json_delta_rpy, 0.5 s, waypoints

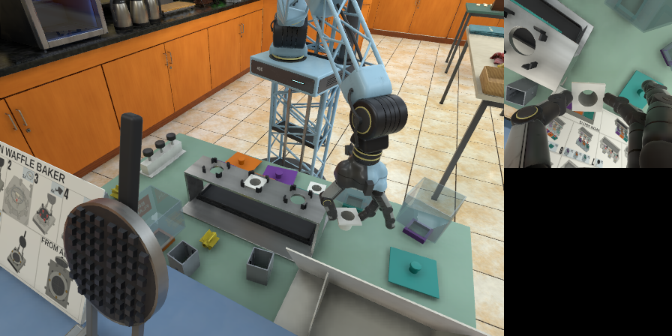R 556 611 175, 0 0 -100, -69 72 0, 52, tips 0 -39 176, 30 101 173, 0 37 178, -30 99 175. Camera 1123 800 732, -58 -54 -61, -69 72 2

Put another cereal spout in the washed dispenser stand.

{"arm": {"position": {"x": 10.7, "y": -120.7, "z": 44.4}, "rotation": {"roll": -0.5, "pitch": 0.7, "yaw": -25.3}, "grip": 0.25, "thumb": {"thumb_x": 0.0, "thumb_y": 12.0, "thumb_z": -2.0}, "index": {"index_x": 0.0, "index_y": -6.2, "index_z": 2.8}, "middle": {"middle_x": 0.0, "middle_y": -19.0, "middle_z": -5.0}, "ring": {"ring_x": 0.0, "ring_y": -1.1, "ring_z": 0.5}}}
